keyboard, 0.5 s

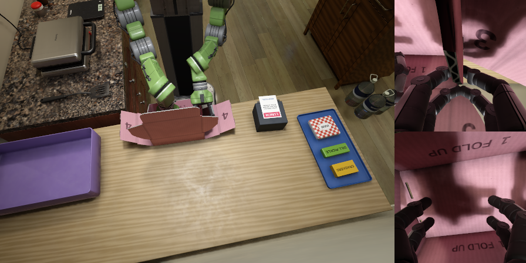R -152 857 453, -1 100 0, 100 1 0, 85, tips 18 -51 147, 18 50 146, -18 51 147, -18 -52 147. L -6 831 432, 9 65 -76, 99 1 12, 0, tips 18 5 145, 18 -7 146, -18 -4 144, -18 5 145. Base. Camera 897, -4 90 43, 100 4 0

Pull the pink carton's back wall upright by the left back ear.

R> a33 r61 w1 k2 q2 x31 thumb 0 8 0 index 0 -18 0 middle 0 -18 0 ring 0 17 0 L> index 1 -1 1
